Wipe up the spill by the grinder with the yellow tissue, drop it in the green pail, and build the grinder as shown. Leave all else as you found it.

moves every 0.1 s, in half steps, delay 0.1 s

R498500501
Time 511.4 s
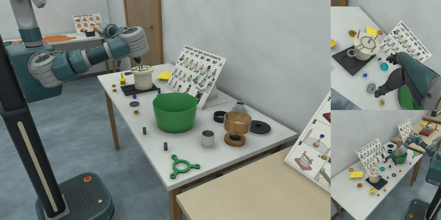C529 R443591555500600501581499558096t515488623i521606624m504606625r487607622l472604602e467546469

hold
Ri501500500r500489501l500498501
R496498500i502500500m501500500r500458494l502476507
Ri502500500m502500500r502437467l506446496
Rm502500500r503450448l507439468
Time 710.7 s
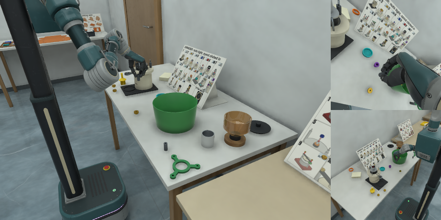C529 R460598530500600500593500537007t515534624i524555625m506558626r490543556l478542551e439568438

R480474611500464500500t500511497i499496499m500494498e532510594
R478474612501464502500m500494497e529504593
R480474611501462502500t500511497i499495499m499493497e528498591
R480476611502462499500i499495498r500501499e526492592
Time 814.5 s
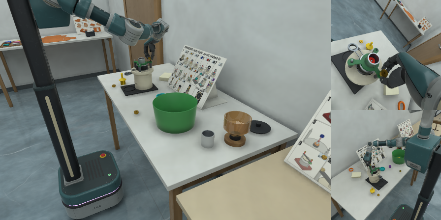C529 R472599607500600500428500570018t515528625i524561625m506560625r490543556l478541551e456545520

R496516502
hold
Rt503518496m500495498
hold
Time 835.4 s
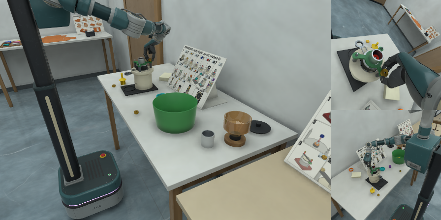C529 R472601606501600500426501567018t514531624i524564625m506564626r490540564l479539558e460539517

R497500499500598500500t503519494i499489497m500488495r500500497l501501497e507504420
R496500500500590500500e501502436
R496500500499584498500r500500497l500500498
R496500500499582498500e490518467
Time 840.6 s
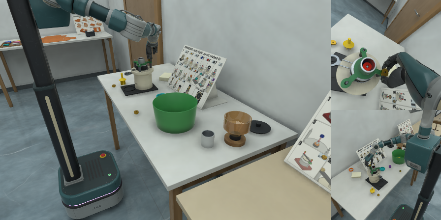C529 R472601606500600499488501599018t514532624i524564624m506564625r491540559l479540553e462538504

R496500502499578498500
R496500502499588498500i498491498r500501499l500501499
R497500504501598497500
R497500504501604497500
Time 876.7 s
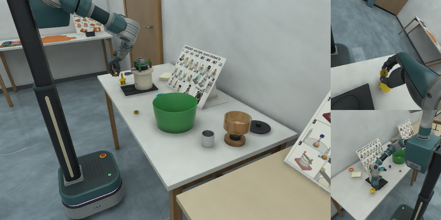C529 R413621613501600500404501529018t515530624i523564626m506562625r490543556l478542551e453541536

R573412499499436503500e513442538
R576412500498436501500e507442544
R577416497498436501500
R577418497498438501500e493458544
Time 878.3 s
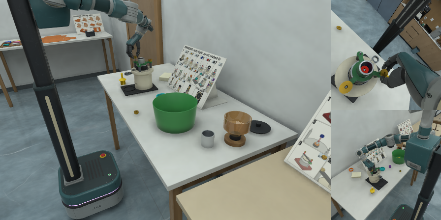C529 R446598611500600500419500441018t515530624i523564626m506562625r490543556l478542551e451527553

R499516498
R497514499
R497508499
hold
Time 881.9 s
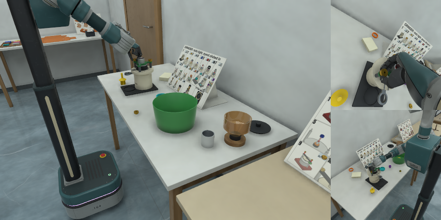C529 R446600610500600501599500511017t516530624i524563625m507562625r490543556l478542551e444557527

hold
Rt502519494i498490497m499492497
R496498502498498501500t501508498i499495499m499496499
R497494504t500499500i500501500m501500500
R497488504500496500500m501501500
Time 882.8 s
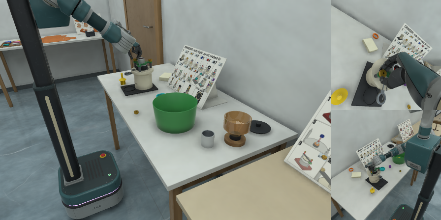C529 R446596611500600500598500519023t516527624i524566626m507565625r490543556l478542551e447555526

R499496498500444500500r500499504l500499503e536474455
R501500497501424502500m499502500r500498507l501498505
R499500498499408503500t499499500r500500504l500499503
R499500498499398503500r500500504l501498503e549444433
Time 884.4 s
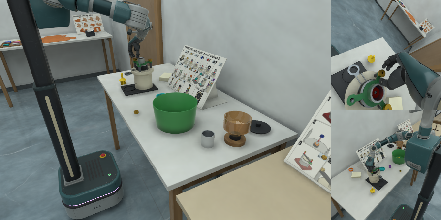C529 R446596610500600500417500556030t515524624i524569626m506569625r490540566l479539559e463530523

R497500504501394502500
R497498504500394500500e461484609
R498498501499396498500
R500498500499404498500
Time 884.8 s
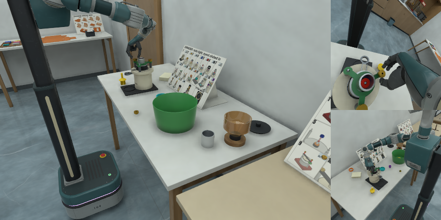C529 R446596611499600501401500483030t515524624i524569626m506569625r490540566l479539559e456528543

R500500500497418499500e458482575
R500506500497438499500
R500518500498456496500i500499500
R499524498499474498500t500506500i500493500m500495500
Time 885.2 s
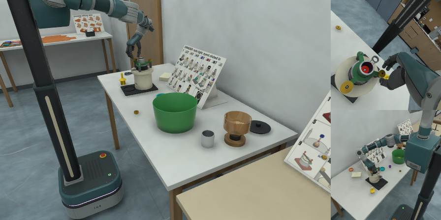C529 R446597611499600500424499435030t515524624i524569626m506569625r490540566l479539559e449526555

R499518498t500511500i500489500m500489500
R499510498499500498500i499494499
R500504500501504497500t500500499i499499499m500501500
R500504500501522497500t501508497i498496498m500498498r500500498l500501498
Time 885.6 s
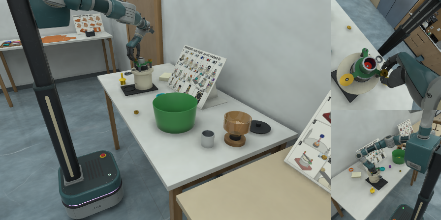C529 R446600610500600500429499429019t515529625i524564626m506564626r490540566l479539559e448527556

R500504500501546497500t502516494i498491497m500494496r500500497l501500497
R499502498499574498500t502517494i498490497m500491496l501501497e533508445
R497502499502598499500t503517495i498488497m499489496r500500497l501501497
R497500499502610499500r500500497
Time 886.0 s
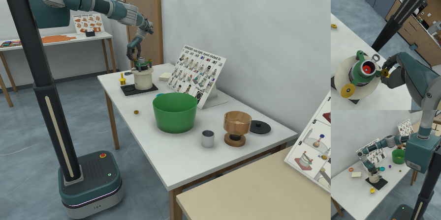C529 R446601610500600500411500454018t514532623i524564625m506565625r490540563l479539557e452529550

R496500497502614499500r500500497l500500498e547518384
R497500499499614498500r500500497l500500498
R497502499499616498500t502518494m500491497l500500498
R498502501502608499500r500501497l500501498e524498405
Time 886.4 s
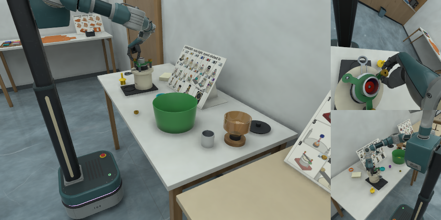C529 R446600610501600499409501541017t514531624i524563626m505564625r490540559l479540553e462532523

R500500500502592499500
R500502500501582497500
R500502500501578497500t503518494r499501499l500501499e508492458
R500502500501576497500
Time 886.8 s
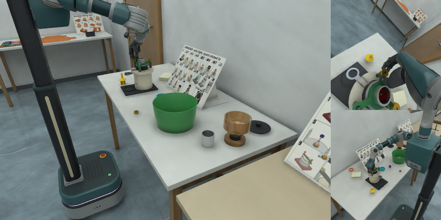C529 R446600610500600499453501588017t514531624i524563626m505564625r490541557l479541552e465530511

R500502500501572497500e494520474
R500502500499576498500r500502499
R500502500499584498500
R500502500501592497500
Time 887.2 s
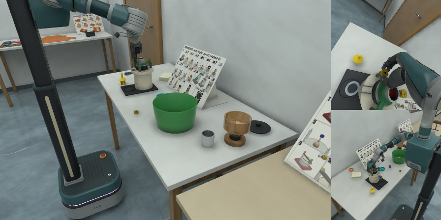C529 R446600610499600499504501600017t514531624i524563626m505564625r490543556l478542551e463537507

R498502501500602496500
R498502501500610496500
R498500501500614496500e446564566
R498500501500612496500
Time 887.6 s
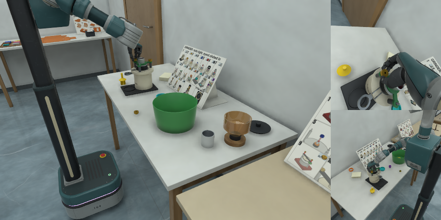C529 R446600611499600500570500571017t514531624i524563626m505564625r490543556l478542551e453552515

R498500501498600496500
R498500501498580496500e456530567
R497500499498546496500
R497500499499518498500
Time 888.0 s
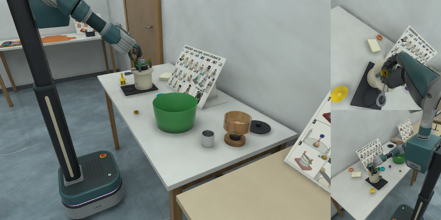C529 R446600611500600500599500514017t514531624i524562625m505564625r490543556l478542551e444558527

hold
hold
R499496498t502514496i499492498m500494498
R499492498500496500500t501505499i500497499m500498499
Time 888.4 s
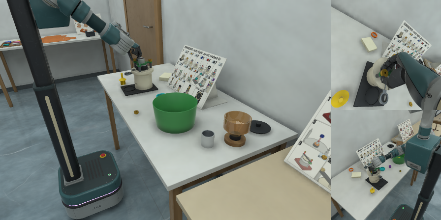C529 R446600611500600500599500510017t514531624i524563626m505564625r490543556l478542551e443559528

R499486498500492500500t500499500i500501500m500501500
R497480499500488500500t500499500m500501500
R498478501500482500500t499499500i499501500m500502500
R498484501500472500500t499498500i500502500m500503500
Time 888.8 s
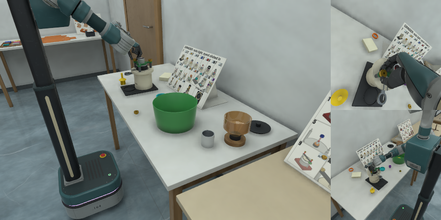C529 R446597611500600500599500517020t514529624i524564626m505565625r490543556l478542551e446557526

R498492501500456500500t500496500i500506500m500504500r500498503l500498504
R499498498499438503500t501496500r500499503l500499503e538470451
R499500498499420503500t501497500m501502500r500498506l501498506
R499500498501404502500r500499504l501499504
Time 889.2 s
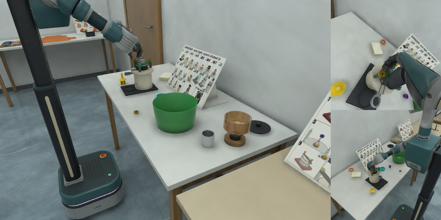C529 R446596611500600499586500551029t514525624i524569626m505569625r490542559l478540554e453551517

R497500499501396502500l500500503e547442434
R497498499502396504500r500500502l500500502
R500498500500402504500r500500502l500500502
R498498501502408504500r500500502e538420492
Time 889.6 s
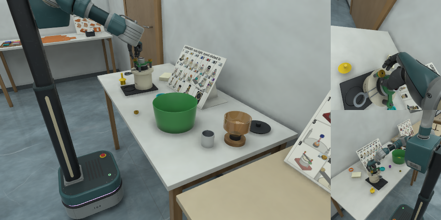C529 R446596610501600499529501596030t514524624i524570626m506570625r490541563l478539558e461539507

R498498501502416504500r500500502
R501498502502422504500
R501498502501426502500
R499498503501426502500r500499501
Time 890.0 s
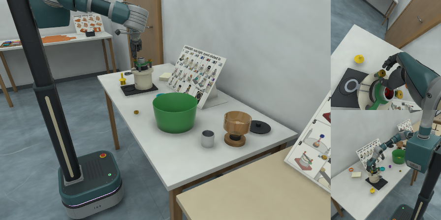C529 R446596610501600499470501595030t514524624i524570626m506570625r490541565l478539559e466527510

R496498502502422504500
R495498503502416504500
R496500502501408502500
R496500502500398500500
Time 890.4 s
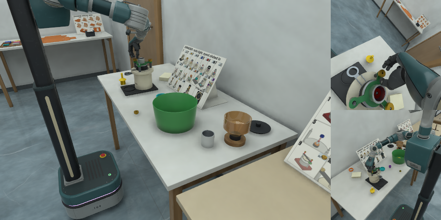C529 R446596610500600500423500563030t514524624i524570626m506570625r490540566l478539559e464530520

R497500504498394501500e473492606
R497498504498394501500
R499498503500394500500
R498498501500398500500e454480600
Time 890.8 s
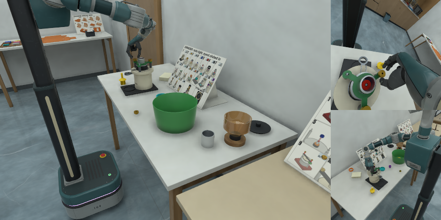C529 R446596611500600501400500493030t514524624i524570626m506570625r490540566l478539559e457529541

R500498500499412498500
R500502500498428496500
R499514498497448499500
R499522498497466499500t501502500i500495499m500497500
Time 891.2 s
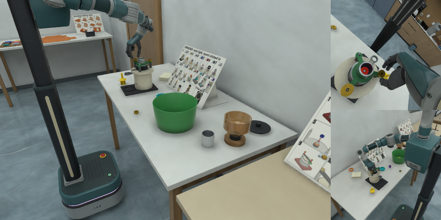C529 R446597611500600501422500438030t514524624i524570626m506570625r490540566l478539559e450526554

R499522498499482498500t501508500i500490499m500491500
R497516499t500504500i500496500m500497500
R499506498501502497500t500505499i499498500m500499499r500500499
R500502500499510498500t501510497i499496498m500496497r500500497l501500497e496512497
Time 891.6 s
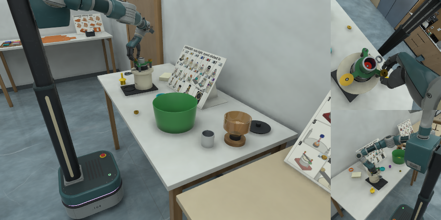C529 R446600611500600500430500429021t515529624i524565626m506566625r490540566l478539559e448528556

R500502500499534498500t502518494i498492497m499492496
R497502499500560500500t502516495i499491497r500500497
R497500499502586499500t502516495i499490497m499490497r500500497l501500498
R496500497501604497500r500500497l500500498e547522411
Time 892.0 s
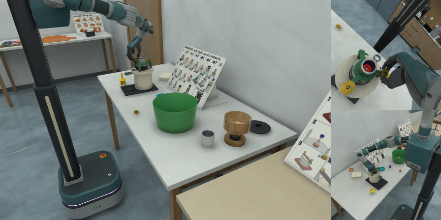C529 R446601611500600500411500454018t515532623i524564625m506565624r490540563l479539556e452532548

R496500497501612497500r500500497l500500498
R496500497502612499500t502516495r500500497l500500498
R496500497502612499500e531518388
R497500499499610498500m500492497r500501498l500501498
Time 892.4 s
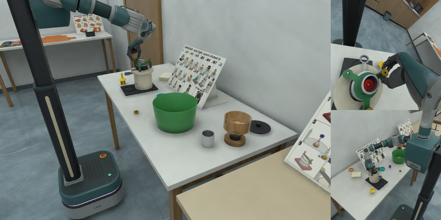C529 R446600610501600500405501532017t515531623i525563625m505564624r490540559l479539554e460536525

R497500499499600498500
R497502499501590497500
R498502501501584497500r499501499l500501499e513480451
R498502501501580497500
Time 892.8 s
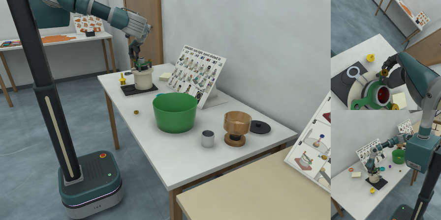C529 R446600610500600499449501586017t514531623i525563625m506564624r490540558l479540552e463535510

R498502501501576497500
R497502499501578497500r500501499l500501499
R498502501499584498500
R498500501499590498500
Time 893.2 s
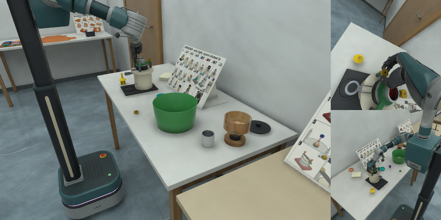C529 R446600610500600500503500600017t515531623i525564625m506564624r490542556l478542551e461539506

R496500502498600496500i497490497r500502499
R497502504500608496500
R499500503500612496500e446564566
R499500503498612496500
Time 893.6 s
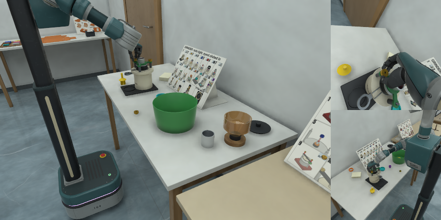C529 R446600611500600501569500572017t515531623i523563625m506564624r490543555l478542551e451554513

R499500503498600496500
R498500501498582496500t503518494m500494498e454526568
R498500501499548498500
R497500499499518498500
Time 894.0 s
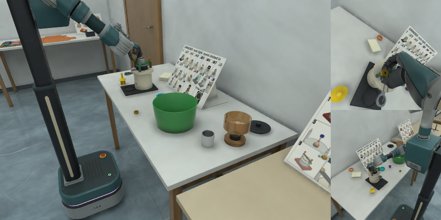C529 R446600611500600500599500514018t515531624i523563625m505564624r490543555l478542551e442560527

hold
hold
R498496501t502514495i499493498m500495498
R498492501498496501500t501506498i500497499m500498499
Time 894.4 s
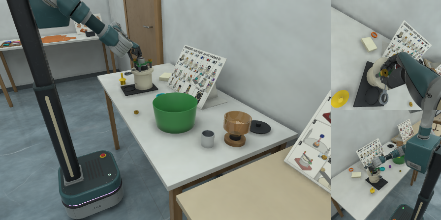C529 R446600611500600500599500510018t515531624i523563625m505564624r490543555l478542551e441561527

R498484501498492501500t500499500i500501500m500501500
R498478501500488500500t500499500m500501500
R497478499502482499500t500499500i499502500m500502500
R497486499500472500500t500496500i500504500m500504500r500499501l500499501
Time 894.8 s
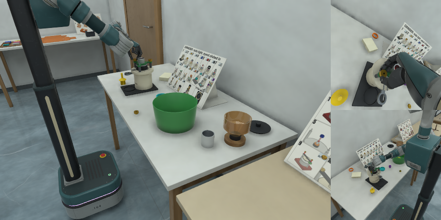C529 R446597611500600500599500517020t515529624i523564625m505565625r490543555l478542551e443559526

R497492499498456501500t500495500r500499502l501497503
R497496499499440503500t500496501i501503501m501503501r500498506l500499504e538474451
R499500498501420502500r500499504l501498504
R499500498501404502500i500501500r500499506l501499506
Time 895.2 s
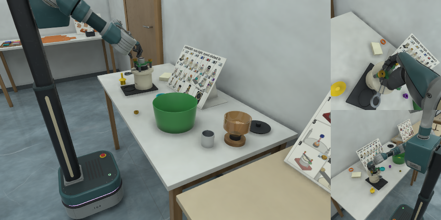C529 R446595611500600499590500544028t515525624i524568625m506569625r490542558l478540553e448556520

R499500498501398502500r500499505l501499504e550444434
R497498499502398504500
R498500501500402504500l500500501
R498500501500406504500r500500501l500500501
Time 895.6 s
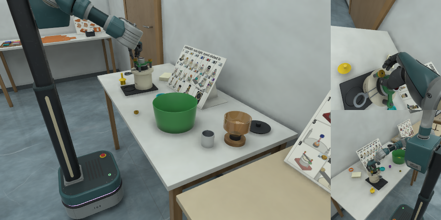C529 R446596610501600499530500595030t515524625i524569625m506570626r490540565l479539559e460542506

R500498500502414504500
R500498500502420504500e526440516
R498498501502422504500
R499498503501422502500
